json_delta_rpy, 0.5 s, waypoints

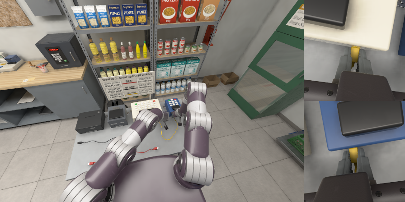R 508 -339 51, 45 0 -89, 0 -100 0, 15. L 508 -195 51, 49 -1 -87, 1 -100 1, 15. Base. Camera 17 -21 878, 64 -14 -75, -22 -98 0

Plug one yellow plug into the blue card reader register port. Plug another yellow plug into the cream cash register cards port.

{"right": {"position": {"x": -4.2, "y": 0.5, "z": 0.3}, "rotation": {"roll": -0.1, "pitch": -0.4, "yaw": 0.0}, "grip": 0.00}, "left": {"position": {"x": -3.0, "y": -0.1, "z": -0.4}, "rotation": {"roll": 0.0, "pitch": -0.4, "yaw": 0.1}, "grip": 0.00}, "base": {"forward": 0.6, "left": 0.1, "turn_left": 0.0}}
